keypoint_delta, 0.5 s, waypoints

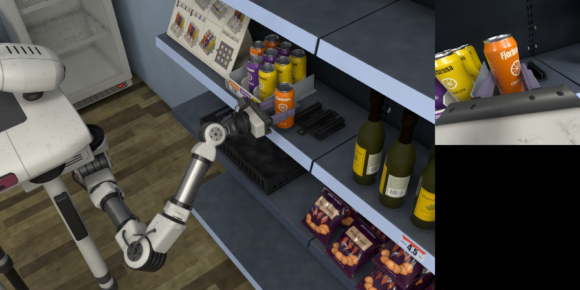R 102 821 1027, 91 0 42, 42 0 -91, 52. Base. Camera 1259, -7 68 73, 99 11 0

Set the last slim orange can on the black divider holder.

R500511500504500491496499509 B500500500
